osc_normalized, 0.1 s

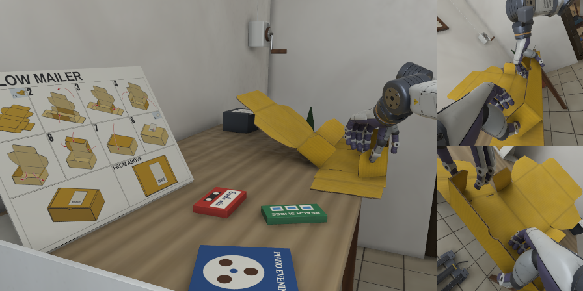R 500 -79 802, -14 -4 -99, 95 28 -14, 61, tips 15 9 125, 20 87 125, 4 83 125, -12 79 122, -28 80 109. L 522 117 845, 15 -26 -95, -48 83 -30, 34, tips 14 -21 124, 21 -70 125, 4 -70 126, -12 -71 121, -28 -73 109. Base. Camera 484 1091 1079, 40 -89 -24, -91 -41 0

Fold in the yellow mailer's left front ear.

[0.000, 0.000, 0.000, 0.000, 0.000, 0.000, -0.24, 0.000, 0.000, 0.000, 0.000, 0.000, 0.000, 0.000, 0.000, 0.000, 0.000, 0.000, 0.000, 0.000, 0.000, 0.000, -0.001, -0.076, 0.001, 0.011, 0.004, -0.136, 0.35, 0.006, -0.006, 0.002, 0.000, 0.000, 0.000, 0.000, 0.000, 0.000, 0.000, 0.000, 0.000, 0.000, 0.000, 0.000, 0.000, 0.000, 0.000]
